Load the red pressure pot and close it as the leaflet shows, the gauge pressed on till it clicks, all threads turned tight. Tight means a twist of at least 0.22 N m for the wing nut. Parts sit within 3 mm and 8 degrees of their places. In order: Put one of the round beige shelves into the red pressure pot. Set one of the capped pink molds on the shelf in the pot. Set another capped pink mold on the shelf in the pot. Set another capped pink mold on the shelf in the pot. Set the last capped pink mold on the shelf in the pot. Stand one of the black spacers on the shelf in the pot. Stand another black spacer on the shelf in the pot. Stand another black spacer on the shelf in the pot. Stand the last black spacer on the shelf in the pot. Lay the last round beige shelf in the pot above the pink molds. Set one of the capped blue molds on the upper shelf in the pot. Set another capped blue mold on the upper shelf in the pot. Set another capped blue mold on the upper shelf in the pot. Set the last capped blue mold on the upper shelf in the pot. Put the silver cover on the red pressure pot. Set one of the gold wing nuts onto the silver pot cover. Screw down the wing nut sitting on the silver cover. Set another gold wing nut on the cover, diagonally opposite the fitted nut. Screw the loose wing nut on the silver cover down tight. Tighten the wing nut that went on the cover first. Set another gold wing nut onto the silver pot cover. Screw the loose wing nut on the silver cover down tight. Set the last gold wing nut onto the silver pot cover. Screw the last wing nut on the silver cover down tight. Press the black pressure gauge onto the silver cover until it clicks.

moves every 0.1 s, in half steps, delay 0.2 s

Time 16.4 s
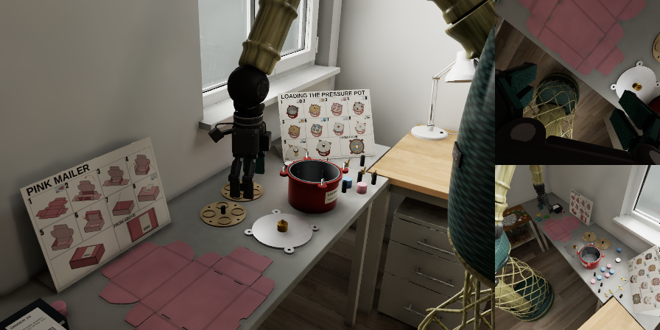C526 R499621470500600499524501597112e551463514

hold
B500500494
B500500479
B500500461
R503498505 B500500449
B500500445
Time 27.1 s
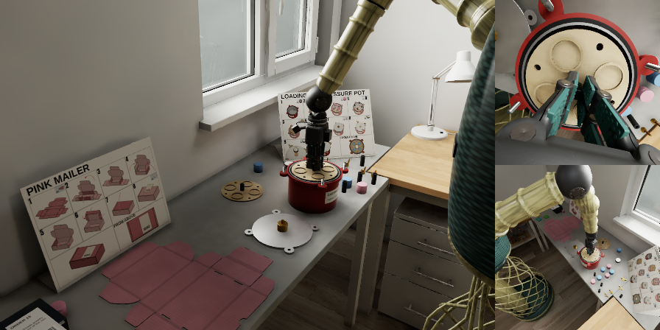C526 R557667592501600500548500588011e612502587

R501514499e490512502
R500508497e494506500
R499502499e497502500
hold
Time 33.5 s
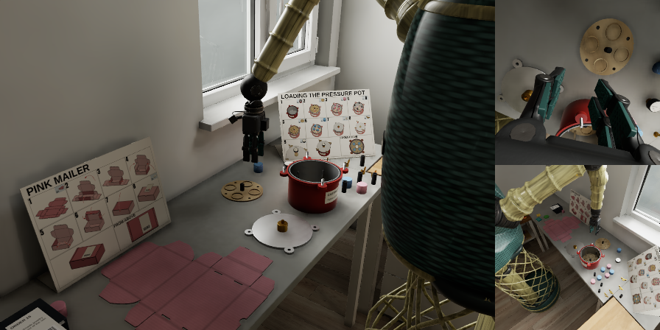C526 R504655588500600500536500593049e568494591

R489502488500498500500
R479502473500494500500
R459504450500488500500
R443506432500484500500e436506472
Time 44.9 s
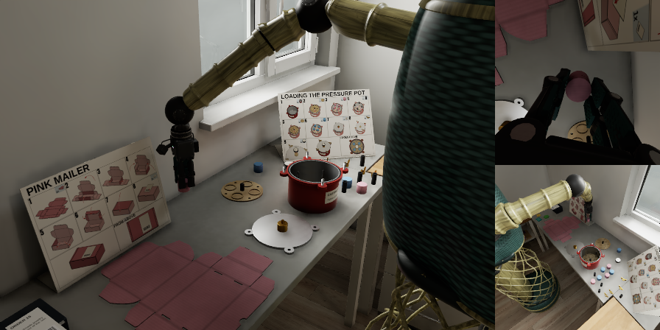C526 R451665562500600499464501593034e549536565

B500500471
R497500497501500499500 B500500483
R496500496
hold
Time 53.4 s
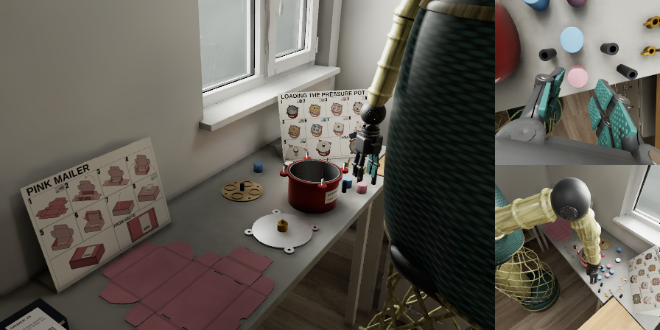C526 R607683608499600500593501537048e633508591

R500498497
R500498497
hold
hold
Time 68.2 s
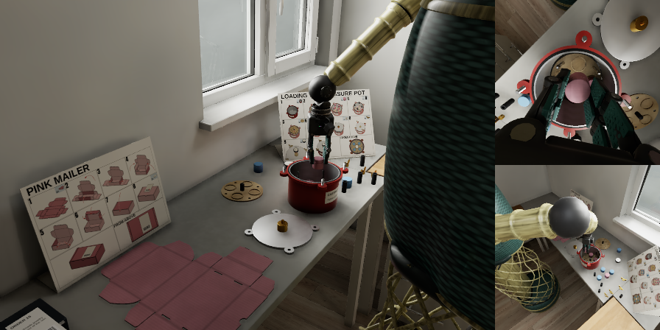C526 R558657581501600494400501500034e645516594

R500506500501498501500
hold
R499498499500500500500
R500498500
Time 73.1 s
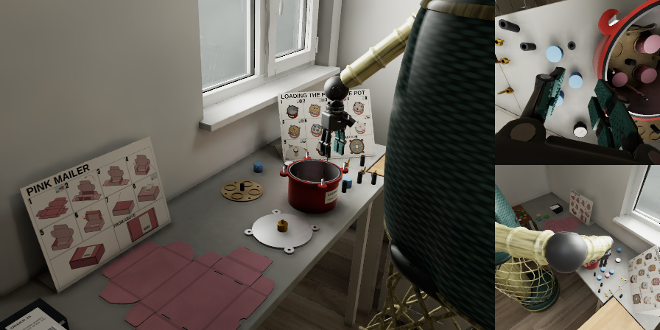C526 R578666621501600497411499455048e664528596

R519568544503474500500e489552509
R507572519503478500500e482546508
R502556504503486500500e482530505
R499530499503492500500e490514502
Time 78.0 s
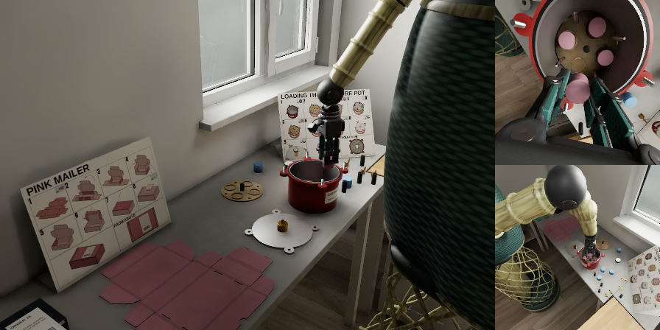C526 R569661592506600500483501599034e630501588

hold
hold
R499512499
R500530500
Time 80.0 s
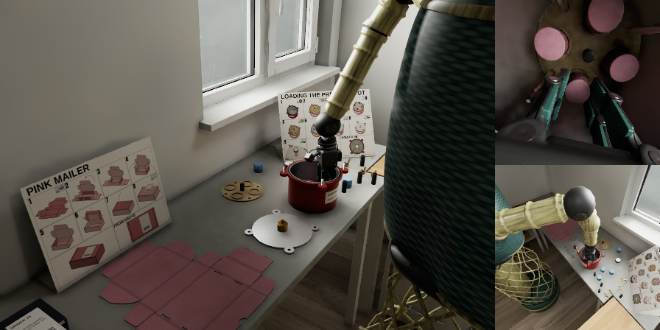C526 R569688592506600500489501599034e617520592

R499504499
R499504499
R499504499
hold
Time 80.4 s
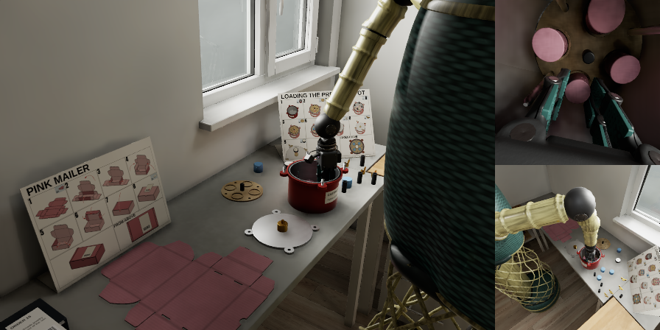C526 R569689592506600500489501599034e616521592

hold
hold
R500500500500502500510
R500500500500502500507
hold
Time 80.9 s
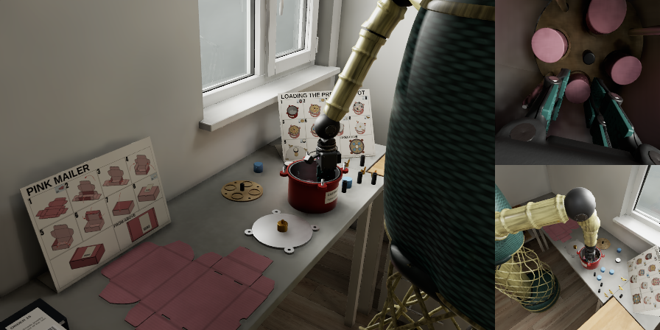C526 R569690592506600500489501599034e616522592

hold
R501490499
R501474499e513480498
R499450499e521462495
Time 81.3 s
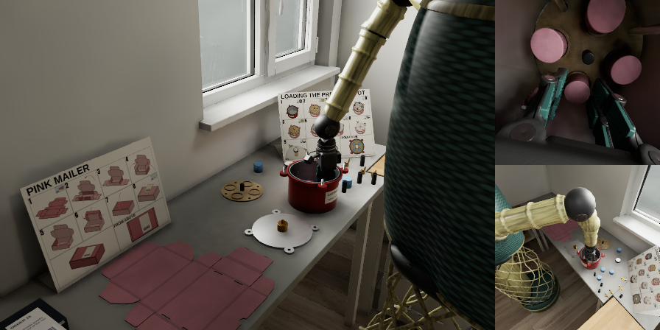C526 R569690592506600500490501599041e616522592

R499422499e535442491
R500402500e549428487
R504396501e556426486
R518412516500508500500e566440489
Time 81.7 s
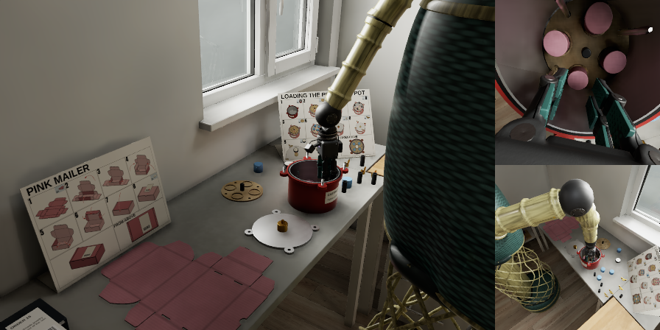C526 R569677592505600500490501599041e620513591

R539438540500518500500e576462496
R558468561501524501503e581486503
R569492573500530503500
R572502575500532503500
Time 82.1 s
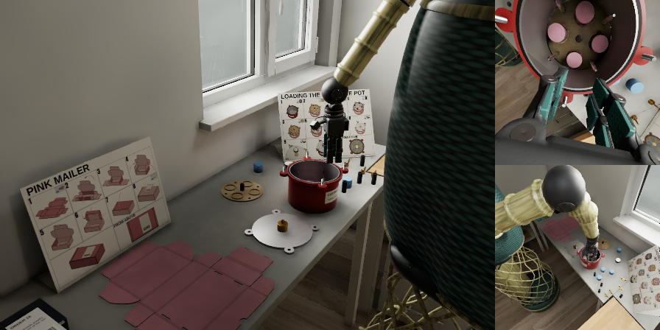C526 R575660598505600500498500600041e634500588

R572504575501532501500e571514508
R570504574501532501500
R572508575500534503500
R566522567500534503500
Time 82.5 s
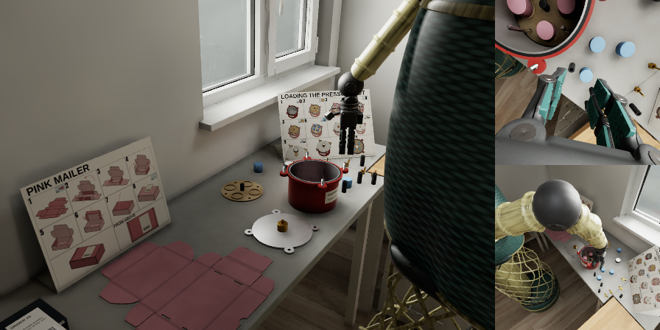C526 R590660615503600500522500598044e651502589

R552546552501536501500e526542513
R531570531501534501500e495548517
R512586514501532501500e468554520
R500580503501526501500e463548518
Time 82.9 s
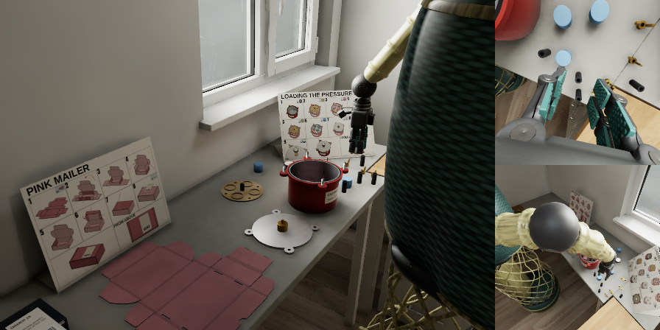C526 R604667628501600499547501588044e662509591

R496556499501518501500e471534511
R499530499501510501500
hold
R497500497
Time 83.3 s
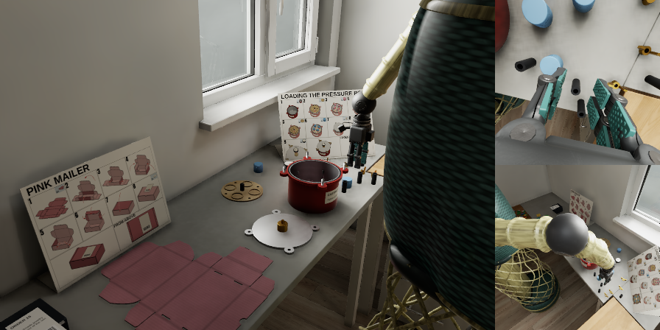C526 R605682629500600499561501579044e657520595

hold
hold
hold
R500514500500500500486
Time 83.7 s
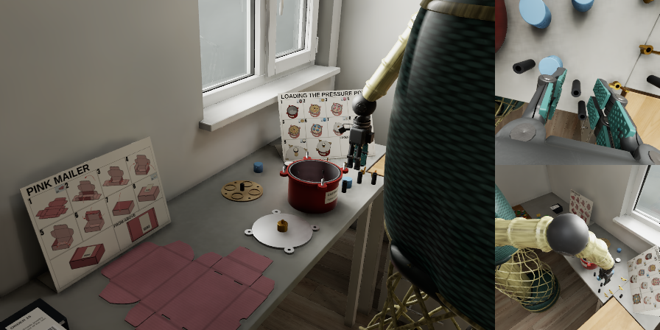C526 R604683629499600500562501579044e656520595

R501532501
R501540501
R500534503
R501518501
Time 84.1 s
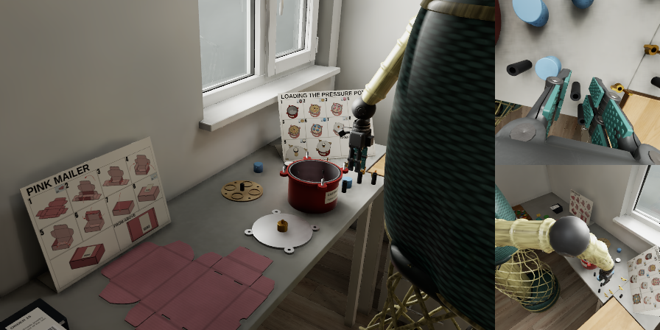C526 R605688629499600499562501579030e654523596

R501504499
hold
hold
R499500499500500500482
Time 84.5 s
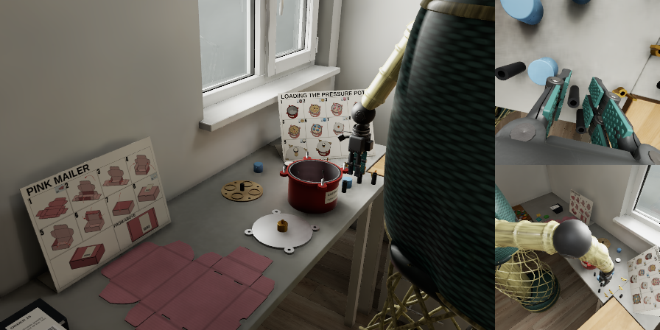C526 R605691630499600500562501579030e653527597

hold
hold
hold
hold
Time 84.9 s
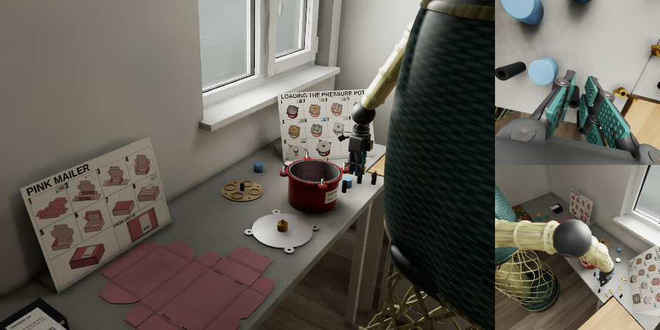C526 R605691630499600499562501579017e653527597

R500498500500500500493
R500498500500500500504
hold
hold
hold
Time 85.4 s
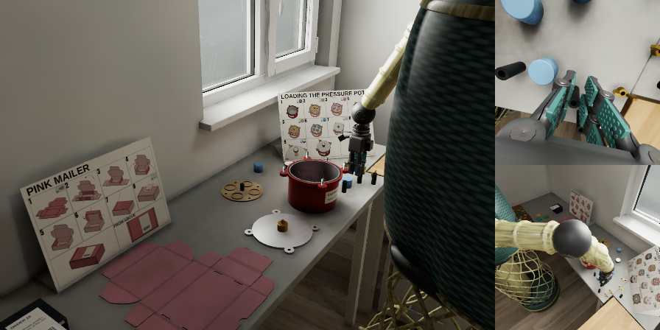C526 R605691630499600499562501579017e653527597

hold
R500482497
R500460497e517472493
R499428499e528450487
R499404499e534432480
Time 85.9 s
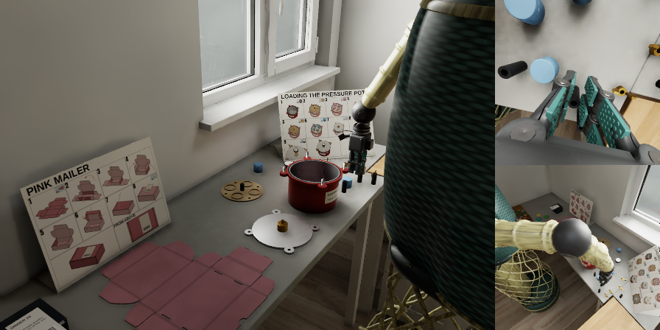C526 R605689629499600500562501579017e653526597

R499390499e538424475
R498390496e541426472
R491394489e532430470
R480408474e515434471
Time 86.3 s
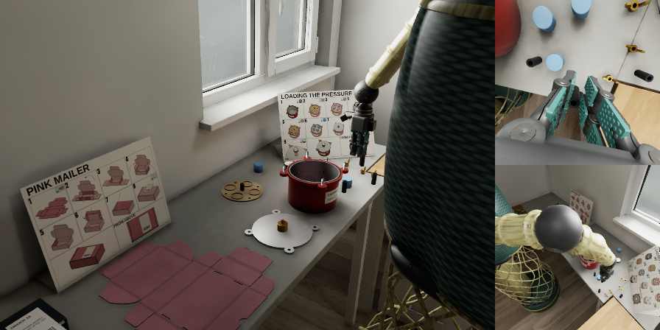C526 R605668630499600500562501579017e660512593

R461436451e483442477
R441466428e448452483
R429486417e426462487
R426492415500502500500e419466486
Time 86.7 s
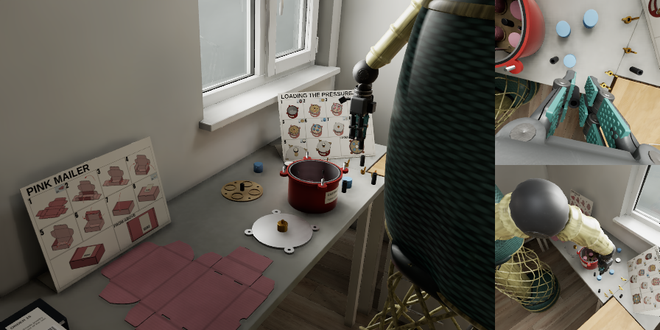C526 R599651622499600500562501578017e663497586

R427496413e413470483
R430496413e408472479
R430496413e408474477
R429500415e405480474
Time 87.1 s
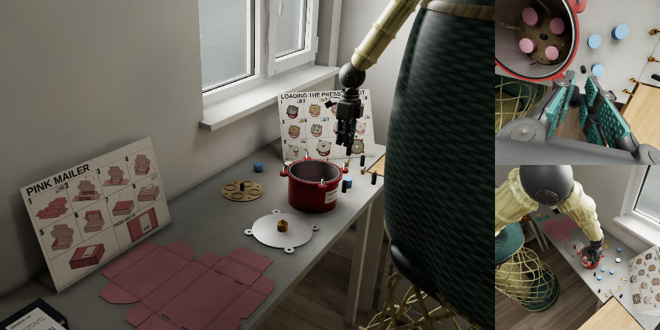C526 R583650603499600500563500578017e644489583

R439518427e404496478
R452536443e409512485
R471544466e432524495
R489540488e458526502
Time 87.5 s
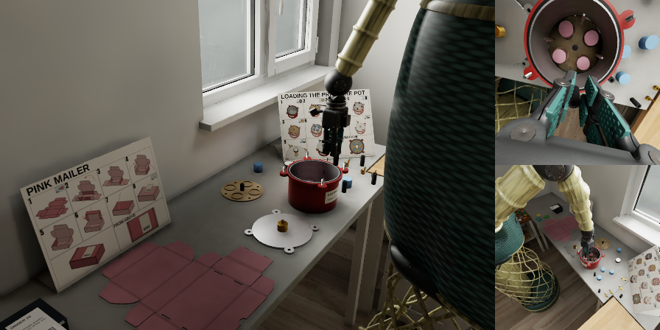C526 R569652586499600500563500578017e622484578

R499522499e482516502
R500506500500502500500e496506502
hold
hold
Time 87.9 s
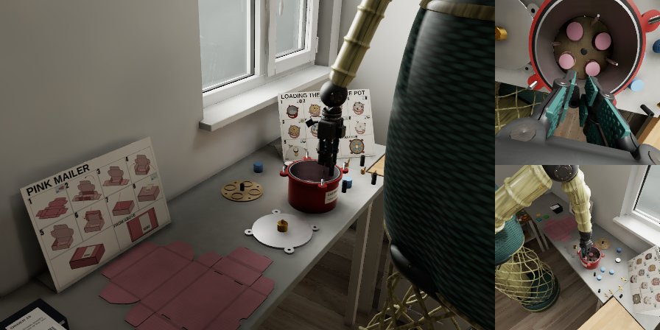C526 R566659584499600499563501578017e612489577

R500512500
R501522501
R501530501
R501532501
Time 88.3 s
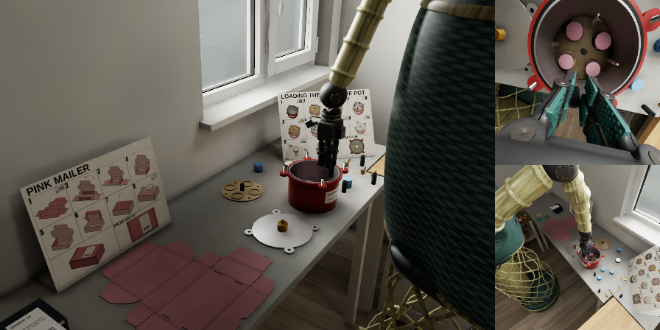C526 R566661583499600499563501577017e611489577

R501534499
R500536500
R500554500e459540504
R500568500e451552504
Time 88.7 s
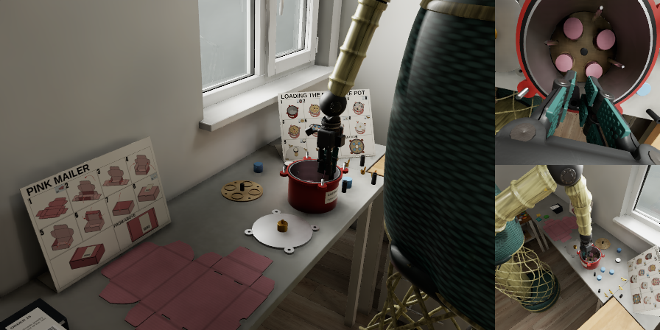C526 R567668584499600499563501577017e606494578

R499566499e445554499
R499554499e455544497
R500536500e466530496
R500522500e479520497
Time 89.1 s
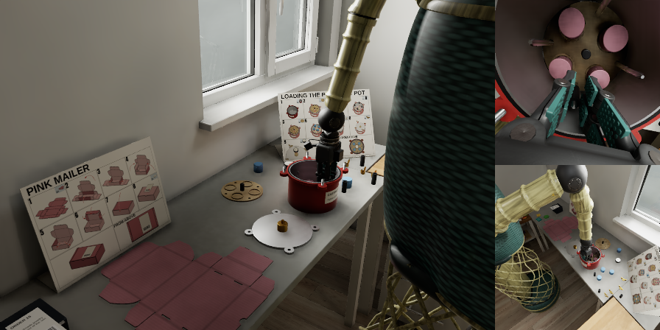C526 R566682584499600499563501577017e597505579

R499510499e489510498
Re496504499
hold
R500500500
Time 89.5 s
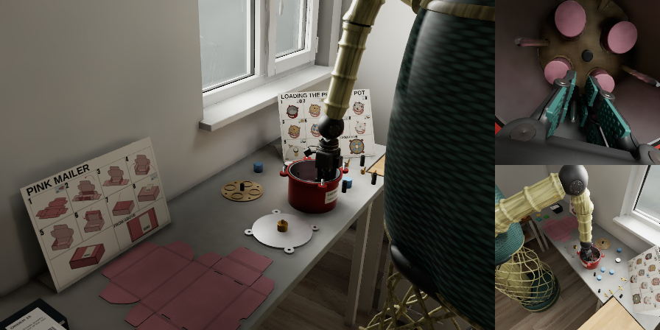C526 R566686584499600500563501577017e592510579

R500500500500500500510
R500500500500500500506
hold
hold
R500496500
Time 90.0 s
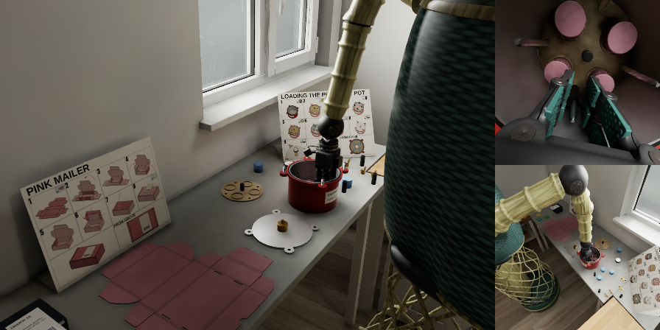C526 R566686584499600500563501577023e592510579

R500482500
R499462499
R500432497e548444500
R503406500e572428500
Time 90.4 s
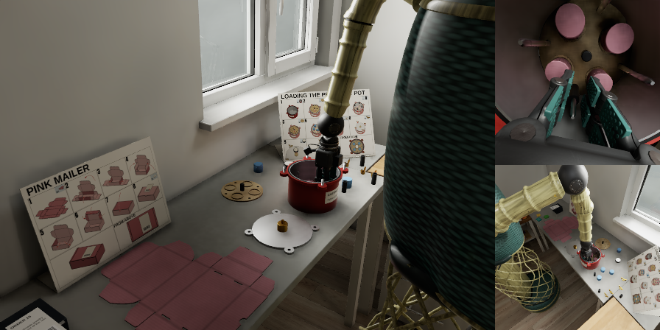C526 R566683584499600500563501577023e593508579

R515400508e592426502
R529412518500500500521e605438506
R557444535
R579474552
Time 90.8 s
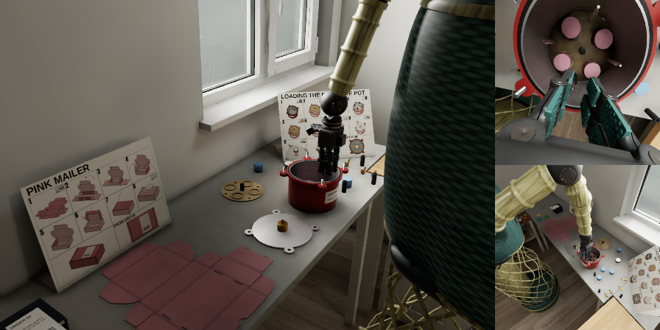C526 R568664585499600500563500577024e606494578

R591492560e616506529
R592498562
R594500560
R592498559e611516514
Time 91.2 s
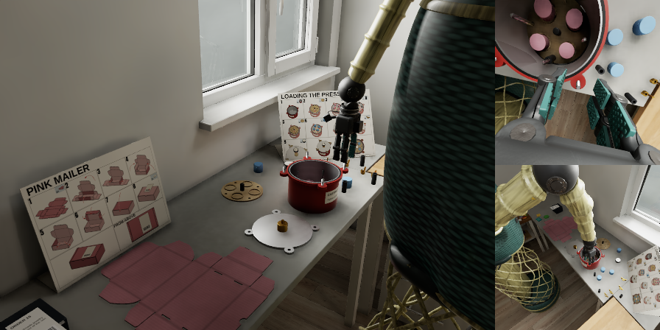C526 R585658596499600500563501577044e630490582

R591498558
R594500560
R591502560
R588508558e598530499
